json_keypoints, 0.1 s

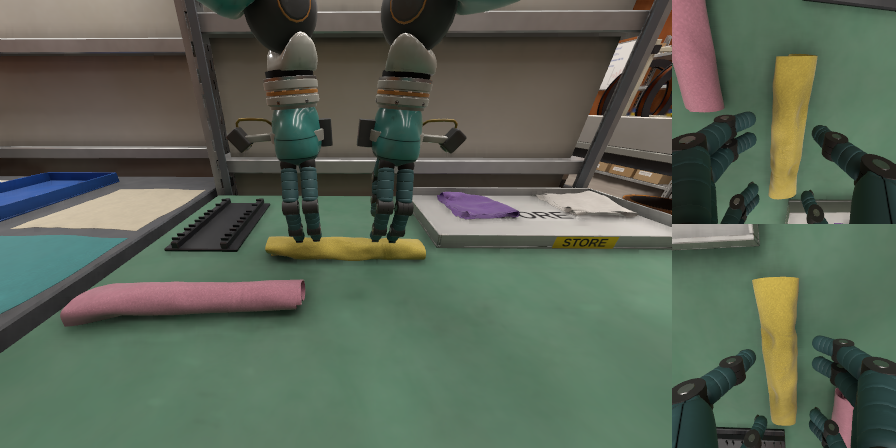R 520 -66 65, 5 7 -100, -100 0 -5, 56, tips 0 -37 145, 12 36 147, -12 36 146. L 519 38 66, 5 -7 -100, 100 1 5, 55, tips 0 37 146, 12 -36 147, -12 -36 147. Base. Head 0 26. Camera 200 0 212, 90 0 -44, 0 -100 0
{"right": {"points": [513.8, -74.3, 184.9, 557.7, -65.8, 67.2, 482.0, -66.2, 63.4], "thumb": [0.0, -37.0, 145.3], "index": [11.5, 35.7, 146.7], "middle": [-11.5, 36.0, 146.4]}, "left": {"points": [513.2, 46.2, 185.9, 556.6, 38.5, 68.1, 481.4, 37.8, 64.5], "thumb": [0.0, 36.8, 145.5], "index": [11.5, -35.6, 146.7], "middle": [-11.5, -35.6, 146.6]}, "base": [0.0, 0.0, 0.000], "head": [-0.002, 0.451]}

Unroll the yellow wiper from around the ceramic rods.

{"right": {"points": [520.0, -74.4, 176.4, 562.5, -65.7, 58.2, 486.5, -66.4, 55.3], "thumb": [0.0, -37.2, 145.3], "index": [11.5, 35.9, 146.7], "middle": [-11.5, 36.2, 146.4]}, "left": {"points": [519.1, 47.2, 178.2, 561.1, 39.6, 59.9, 485.6, 38.6, 57.3], "thumb": [0.0, 37.0, 145.5], "index": [11.5, -35.8, 146.7], "middle": [-11.5, -35.8, 146.6]}, "base": [0.0, -0.1, 0.000]}
